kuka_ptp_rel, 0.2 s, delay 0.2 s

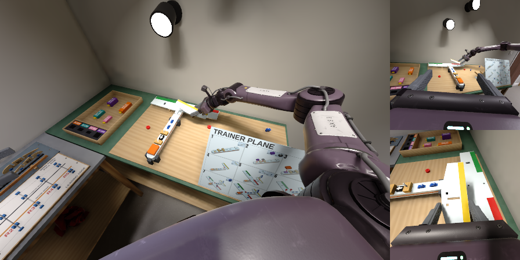R joints 82 51 -104 73 -24 19 -107, 683 -232 125, 50 55 -67, 74 -67 0, 66. L joints -32 66 44 93 -61 60 -137, 449 397 328, 48 -88 -7, -87 -48 10, 110. Torso joints 754. Base. Head -20 50. Camera 127 -26 660, 60 -22 -77, -35 -94 0

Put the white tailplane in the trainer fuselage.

R: PTP_REL {A1 0.60, A2 -12.96, A3 -3.83, A4 -15.75, A5 -4.73, A6 5.25, A7 -0.23}
R: GRIP(59.5)
L: PTP_REL {A1 -0.08, A2 -0.11, A3 0.19, A4 0.13, A5 -0.12, A6 -0.06, A7 -0.03}
